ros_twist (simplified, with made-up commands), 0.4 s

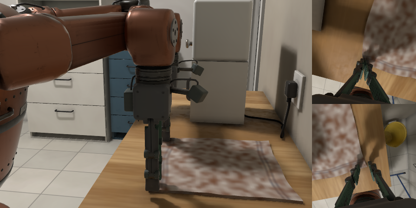R 594 -107 755, 0 0 -100, 4 -100 0, 32. L 584 139 744, 0 0 -100, 4 -100 0, 3. Camera 687 -682 1064, -15 95 -28, 99 15 0

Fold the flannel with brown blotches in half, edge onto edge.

right_twist: {linear: {x: 0.001, y: -0.003, z: 0.002}, angular: {x: 0.00, y: 0.00, z: 0.00}}
right_gripper: {position: 0.032}
left_twist: {linear: {x: 0.000, y: 0.000, z: 0.000}, angular: {x: 0.00, y: 0.00, z: 0.00}}
left_gripper: {position: 0.000}
